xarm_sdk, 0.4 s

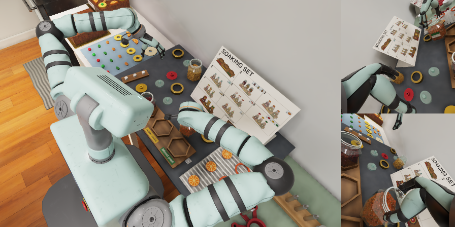R 414 31 994, 0 0 -100, 81 59 0, 56, tips 13 7 105, 18 77 107, 3 74 105. L 458 367 1053, 0 -1 -100, -76 65 0, 75, tips 12 5 104, 18 -83 105, 3 -83 105. Base. Camera 65 -283 1745, 33 42 -84, 80 -59 2
right.set_servo_cartesian([413.5, 30.7, 993.7, 180.0, 0.4, 126.0])
right.set_gripper_position(586)
right.move_thumb(13.1, 7.4, 104.9)
right.move_index(17.8, 77.0, 107.5)
right.move_middle(2.9, 74.2, 105.4)
left.set_servo_cartesian([458.0, 366.5, 1052.9, -179.8, -0.3, -130.3])
left.set_gripper_position(794)
left.move_thumb(12.4, 4.7, 104.2)
left.move_index(17.9, -82.9, 105.2)
left.move_middle(3.5, -83.5, 105.1)
base.move(0.0, 0.0, 0.0)

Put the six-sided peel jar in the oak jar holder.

right.set_servo_cartesian([400.0, 23.4, 995.6, 180.1, 0.1, 143.2])
right.set_gripper_position(429)
right.move_thumb(13.9, 32.7, 100.6)
right.move_index(17.4, 67.3, 108.6)
right.move_middle(3.3, 62.2, 103.6)
left.set_gripper_position(795)
left.move_thumb(12.3, 5.3, 104.8)
left.move_index(18.0, -82.9, 105.3)
left.move_middle(3.5, -83.5, 105.0)
base.move(0.1, -0.1, 0.0)
